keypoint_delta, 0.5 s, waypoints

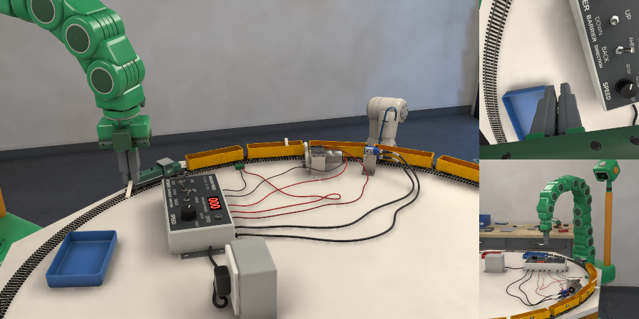R -234 467 963, 1 100 2, 100 -1 2, 7. Camera 599, -1 41 91, 100 3 0

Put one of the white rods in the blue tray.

R440545428504499470490500469
